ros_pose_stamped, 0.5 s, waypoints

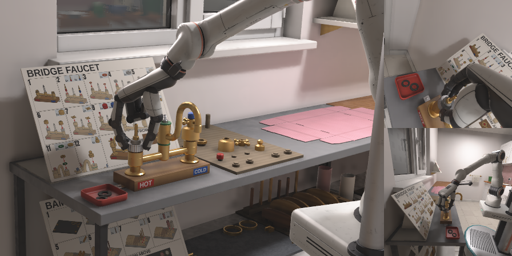R 511 434 111, -1 1 -100, 62 79 0, 29, tips 18 40 176, 35 91 178, 9 91 178, -14 58 84, -30 58 76. Base. Camera -927 921 559, 88 -39 -26, -39 -92 4
pose: {position: {x: 0.5106, y: 0.4341, z: 0.1108}, orientation: {x: -0.326, y: -0.945, z: -0.003, w: 0.009}}
gripper: {position: 0.0294}
thumb: {thumb_x: 0.0185, thumb_y: 0.0402, thumb_z: 0.1763}
index: {index_x: 0.0346, index_y: 0.0908, index_z: 0.1785}
middle: {middle_x: 0.0086, middle_y: 0.0911, middle_z: 0.1777}
ring: {ring_x: -0.0136, ring_y: 0.0583, ring_z: 0.0836}
little: {little_x: -0.0302, little_y: 0.0577, little_z: 0.0759}
base: {forward: 0.0000, left: 0.0000, turn_left: 0.000}

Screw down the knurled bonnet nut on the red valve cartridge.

pose: {position: {x: 0.5102, y: 0.4325, z: 0.1103}, orientation: {x: -0.487, y: -0.873, z: 0.001, w: 0.006}}
gripper: {position: 0.0136}
thumb: {thumb_x: 0.0244, thumb_y: 0.0595, thumb_z: 0.1711}
index: {index_x: 0.0320, index_y: 0.0791, index_z: 0.1750}
middle: {middle_x: 0.0082, middle_y: 0.0818, middle_z: 0.1745}
ring: {ring_x: -0.0142, ring_y: 0.0608, ring_z: 0.0789}
little: {little_x: -0.0307, little_y: 0.0596, little_z: 0.0717}
base: {forward: -0.0002, left: -0.0001, turn_left: 0.000}
